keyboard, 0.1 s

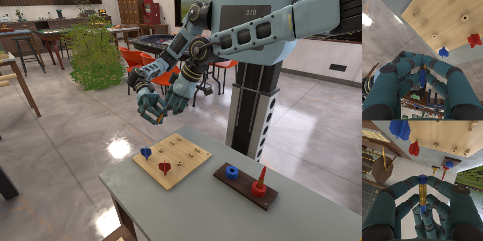R -84 341 569, 45 36 -81, 77 30 56, 9, tips 19 -13 131, 19 13 130, -19 13 130, -19 -12 131. L -40 301 561, -46 87 16, 3 20 -98, 0, tips 19 6 131, 19 -7 130, -19 -11 131, -19 12 131. Base. Camera 487, -1 53 85, 100 2 0

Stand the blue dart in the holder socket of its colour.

R> z6 thumb 0 -3 0 index 0 3 0 middle 0 3 0 ring 0 -3 0
